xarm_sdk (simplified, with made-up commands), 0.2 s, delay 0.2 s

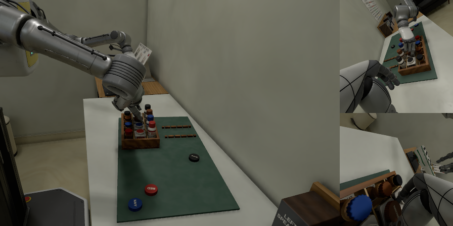R 554 8 85, 41 8 -91, -20 98 0, 25, tips 14 20 134, 16 77 135, 7 47 75, -11 44 66. L 573 309 212, 0 0 -100, -34 94 0, 60, tips 12 -13 134, 26 -89 136, 7 -89 135, -11 -44 71. Base. Camera 310 -1050 636, 33 84 -43, 94 -34 7
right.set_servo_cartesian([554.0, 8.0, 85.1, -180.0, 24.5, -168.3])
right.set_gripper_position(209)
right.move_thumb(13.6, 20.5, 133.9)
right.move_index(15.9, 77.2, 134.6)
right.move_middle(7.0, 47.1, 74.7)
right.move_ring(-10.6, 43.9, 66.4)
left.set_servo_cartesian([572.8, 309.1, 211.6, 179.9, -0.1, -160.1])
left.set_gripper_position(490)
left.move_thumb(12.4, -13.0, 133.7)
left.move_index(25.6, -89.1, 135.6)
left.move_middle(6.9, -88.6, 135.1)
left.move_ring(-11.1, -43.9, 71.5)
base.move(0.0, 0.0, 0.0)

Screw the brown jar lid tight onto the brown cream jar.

right.set_servo_cartesian([555.9, 10.0, 84.6, -179.9, 25.2, -211.3])
right.set_gripper_position(88)
right.move_thumb(14.7, 35.8, 131.8)
right.move_index(17.5, 65.0, 132.2)
right.move_middle(7.0, 47.1, 69.7)
right.move_ring(-10.7, 45.2, 61.6)
left.set_servo_cartesian([572.8, 310.1, 211.2, 179.9, -0.2, -160.1])
left.move_thumb(12.7, -12.9, 133.7)
left.move_index(25.5, -89.4, 135.3)
left.move_middle(6.6, -88.9, 134.8)
left.move_ring(-11.1, -43.9, 71.6)
base.move(0.0, -0.1, 0.0)
